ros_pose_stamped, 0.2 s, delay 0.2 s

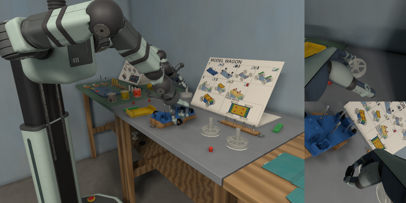R 494 87 56, 0 5 -100, 53 84 5, 13, tips 12 21 105, 13 56 106, 6 37 57, -9 35 50. L 440 608 90, 61 10 -78, 17 -99 1, 60, tips 13 11 103, 13 -87 104, 6 -37 62, -8 -34 55. Base. Camera 638 -686 374, -30 91 -28, 95 30 -4
right_pose: {position: {x: 0.4940, y: 0.0873, z: 0.0565}, orientation: {x: -0.278, y: -0.960, z: -0.027, w: 0.006}}
right_gripper: {position: 0.0131}
right_thumb: {thumb_x: 0.0124, thumb_y: 0.0209, thumb_z: 0.1046}
right_index: {index_x: 0.0125, index_y: 0.0563, index_z: 0.1057}
right_middle: {middle_x: 0.0056, middle_y: 0.0368, middle_z: 0.0568}
right_ring: {ring_x: -0.0086, ring_y: 0.0346, ring_z: 0.0503}
left_pose: {position: {x: 0.4403, y: 0.6077, z: 0.0898}, orientation: {x: -0.941, y: -0.083, z: -0.328, w: 0.022}}
left_gripper: {position: 0.0600}
left_thumb: {thumb_x: 0.0128, thumb_y: 0.0106, thumb_z: 0.1031}
left_index: {index_x: 0.0126, index_y: -0.0873, index_z: 0.1044}
left_middle: {middle_x: 0.0057, middle_y: -0.0367, middle_z: 0.0618}
left_ring: {ring_x: -0.0084, ring_y: -0.0341, ring_z: 0.0552}
base: {forward: 0.0000, left: 0.0000, turn_left: 0.000}

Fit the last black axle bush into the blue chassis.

right_pose: {position: {x: 0.4702, y: 0.1050, z: 0.0639}, orientation: {x: -0.296, y: -0.942, z: -0.062, w: 0.145}}
right_gripper: {position: 0.0000}
right_thumb: {thumb_x: 0.0114, thumb_y: 0.0269, thumb_z: 0.1036}
right_index: {index_x: 0.0134, index_y: 0.0498, index_z: 0.1044}
right_middle: {middle_x: 0.0056, middle_y: 0.0368, middle_z: 0.0570}
right_ring: {ring_x: -0.0086, ring_y: 0.0347, ring_z: 0.0503}
left_pose: {position: {x: 0.4365, y: 0.6701, z: 0.0769}, orientation: {x: -0.933, y: -0.163, z: -0.316, w: 0.055}}
left_gripper: {position: 0.0601}
left_thumb: {thumb_x: 0.0127, thumb_y: 0.0108, thumb_z: 0.1038}
left_index: {index_x: 0.0126, index_y: -0.0887, index_z: 0.1037}
left_middle: {middle_x: 0.0058, middle_y: -0.0368, middle_z: 0.0613}
left_ring: {ring_x: -0.0084, ring_y: -0.0340, ring_z: 0.0545}
base: {forward: 0.0000, left: -0.0001, turn_left: 0.000}
